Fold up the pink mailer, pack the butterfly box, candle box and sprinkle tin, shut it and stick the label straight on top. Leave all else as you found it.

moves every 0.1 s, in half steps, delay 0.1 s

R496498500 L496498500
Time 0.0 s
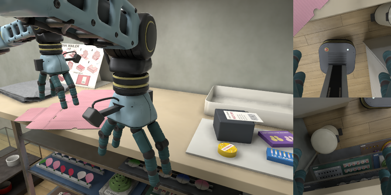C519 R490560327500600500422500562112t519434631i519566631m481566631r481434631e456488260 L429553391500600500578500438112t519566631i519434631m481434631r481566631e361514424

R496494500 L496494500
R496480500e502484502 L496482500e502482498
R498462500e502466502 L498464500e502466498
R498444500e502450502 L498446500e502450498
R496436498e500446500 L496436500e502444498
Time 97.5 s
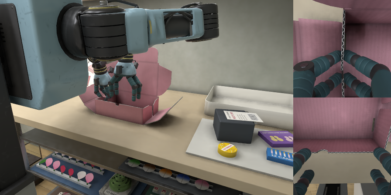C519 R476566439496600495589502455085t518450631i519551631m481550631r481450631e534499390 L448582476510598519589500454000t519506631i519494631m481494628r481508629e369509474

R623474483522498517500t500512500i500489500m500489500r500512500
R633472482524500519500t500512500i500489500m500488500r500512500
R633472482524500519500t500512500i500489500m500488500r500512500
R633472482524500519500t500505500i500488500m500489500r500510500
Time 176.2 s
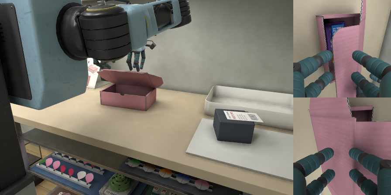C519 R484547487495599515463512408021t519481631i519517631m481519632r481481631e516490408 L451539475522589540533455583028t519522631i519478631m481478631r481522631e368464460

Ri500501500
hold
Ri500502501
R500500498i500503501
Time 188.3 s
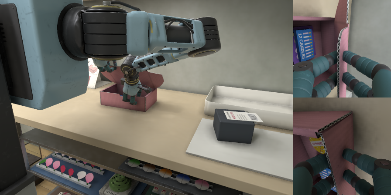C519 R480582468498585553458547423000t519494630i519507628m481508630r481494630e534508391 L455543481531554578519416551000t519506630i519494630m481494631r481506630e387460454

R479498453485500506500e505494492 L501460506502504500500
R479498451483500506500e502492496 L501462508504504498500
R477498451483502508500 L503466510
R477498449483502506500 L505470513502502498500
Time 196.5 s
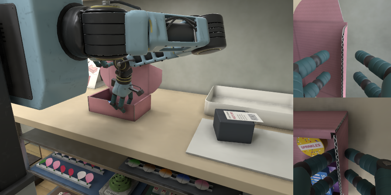C519 R470582445488595529454520414006t519490630i519512629m481512631r481490630e536506387 L453533475542538582517408534036t519526631i519474631m481474631r481526631e382459455

R498498498t500485501i500513501m500514500r500485501 L454486495471508505500
R498486500 L446492516457512505500
R498468500r500497500 L443496528449514507500e322544513
R498440500e503468492 L440496534443516506500e320576512
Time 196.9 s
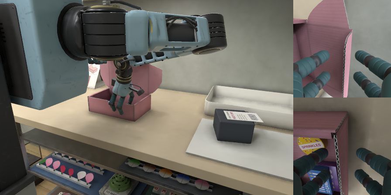C519 R470581445487595529454520414039t519472631i519528631m481528631r481473631e536506387 L446531474544553573521415549036t519526631i519474631m481474631r481526631e366458455

R502418496e506458485 L442496536443516506500e336598508
R519400492502498502500e516454460 L442496536443516506500e365604501
R542394484502496504500e526460430 L444498538443516506500e398600497
R568392481503494508500e535468399 L444498538443518506500
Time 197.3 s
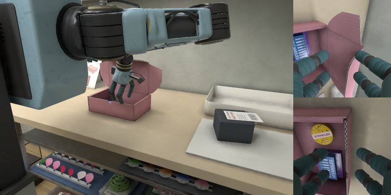C519 R471569444487595529454521414040t519472631i519528631m481528631r481472631e538500384 L437531479547573550528434569036t519526631i519474631m481474631r481526631e338472456

R589392482505492511500 L446500538443518506500
R601398493507492511500 L453502541445518506500
R610406510507494513500 L463508546447518502500
R616416529506496515500 L480516556450518499500
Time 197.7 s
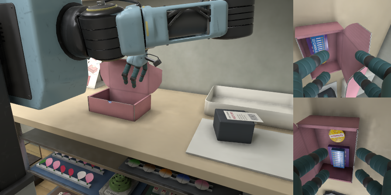C519 R486549442480593532456521413040t519472631i519528631m481528631r481472631e543496366 L427532487548587515539464585036t519526631i519474631m481474631r481526631e327483455

R618428545504496517500 L495524566454518495500
R612450561502492522500 L510532576457516491500
R603476572499488532500 L521536583461514490500
R591506584493484544500 L525540583463514488500
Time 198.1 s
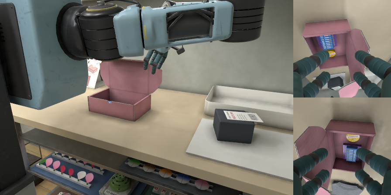C519 R503539449471590533457519412040t519472631i519528631m481528631r481472631e544496359 L426535496550586489546485587036t519526631i519474631m481474631r481526631e334486461

R582528593491480549500 L528538577467512486500
R563536583491482545500 L522530561473510489500
R543532563494486536500 L516520542483506492500
R521518532 L506510521490502495500
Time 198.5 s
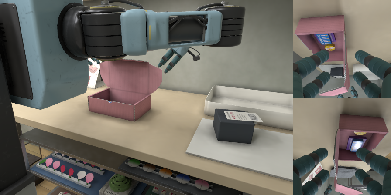C519 R518542465442579522465501406040t519472631i519528631m481528631r481472631e541500374 L431542510554577465553501585036t519526631i519474631m481474631r481526631e349492470

R505508511499498508500
hold
hold
hold
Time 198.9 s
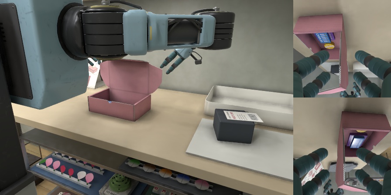C519 R520543468437575521467498406040t519472631i519528631m481528631r481472631e539503381 L431543511555575463554502584036t519526631i519474631m481474631r481526631e354494471

hold
hold
hold
L499498494
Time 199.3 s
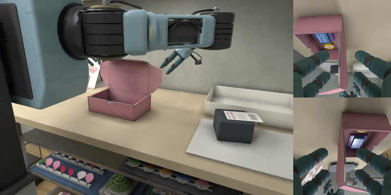C519 R520543468437575521467498406040t519472631i519528631m481528631r481472631e539503381 L431543512555575463554502584036t519526631i519474631m481474631r481526631e354494471

hold
L500498496
hold
hold
R488510499t500505500i500496500m500495500r500505500 L507510491502502500500t500495500i500505500m500505500r500494500
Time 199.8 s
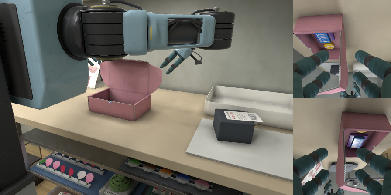C519 R520543468437575521467498406040t519472631i519528631m481528631r481472631e539503381 L431543511555575463554502584036t519526631i519474631m481474631r481526631e354494471

R478522502502500498500 L516522484502504500500
R467536504t500505500i500496500e499508506 L527538477t500495500m500505500r500494500
R463544510t500505500i500496500m500496500r500504500e497510510 L533546475t500495500i500504500m500505500r500494500
R461546510t500505500i500496500m500496500r500504500 L533546475t500495500i500504500m500505500r500494500
